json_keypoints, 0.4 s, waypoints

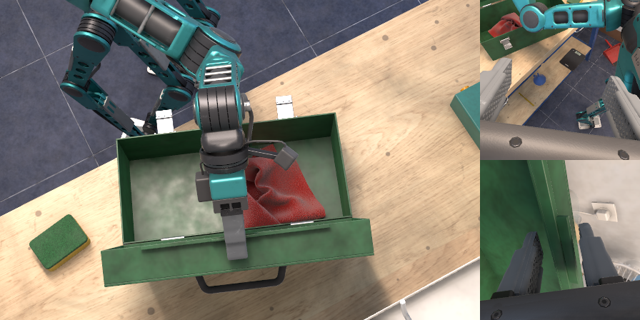R 490 -612 313, 31 -70 -65, 26 -59 76, 39. L 291 69 455, -8 -84 -54, -97 20 -16, 94. Camera 623 -843 1463, -14 29 -95, 95 30 -5
{"right": {"points": [453.0, -528.3, 390.5, 482.0, -594.9, 290.4, 497.3, -629.8, 335.6]}, "left": {"points": [300.7, 169.6, 520.4, 236.3, 80.3, 446.2, 346.5, 58.0, 464.8]}}

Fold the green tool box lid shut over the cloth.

{"right": {"points": [453.4, -530.2, 384.4, 483.1, -598.0, 286.0, 497.3, -630.6, 328.1]}}
